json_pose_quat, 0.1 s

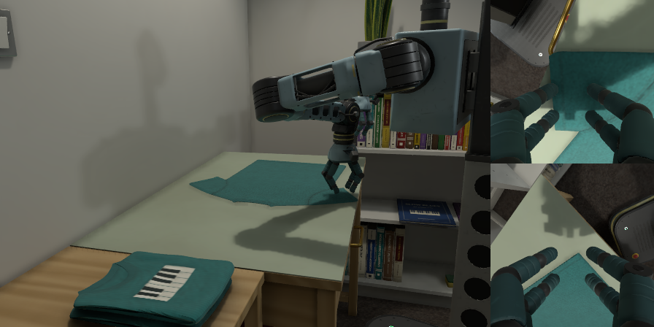R 375 -377 132, 9 3 -100, -89 46 -6, 32, tips 19 -24 131, 19 24 131, -19 24 131, -19 -24 131. L 274 -2 31, 0 0 -100, 73 68 0, 32, tips 19 24 131, 19 -24 131, -19 -24 131, -19 24 131. Base. Camera -179 1128 413, 56 -79 -25, -82 -57 -3
{"right": {"position": [0.375, -0.377, 0.132], "rotation": [0.048, -0.519, 0.853, -0.009], "gripper": 0.032, "thumb": [0.019, -0.024, 0.131], "index": [0.019, 0.024, 0.131], "middle": [-0.019, 0.024, 0.131], "ring": [-0.019, -0.024, 0.131]}, "left": {"position": [0.274, -0.002, 0.031], "rotation": [0.000, 0.398, 0.917, 0.001], "gripper": 0.032, "thumb": [0.019, 0.024, 0.131], "index": [0.019, -0.024, 0.131], "middle": [-0.019, -0.024, 0.131], "ring": [-0.019, 0.024, 0.131]}, "base": [0.000, 0.000, 0.000]}

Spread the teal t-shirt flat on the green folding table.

{"right": {"position": [0.379, -0.334, 0.105], "rotation": [0.057, -0.560, 0.825, 0.043]}, "left": {"position": [0.274, -0.001, 0.031], "ring": [-0.019, 0.025, 0.131]}}
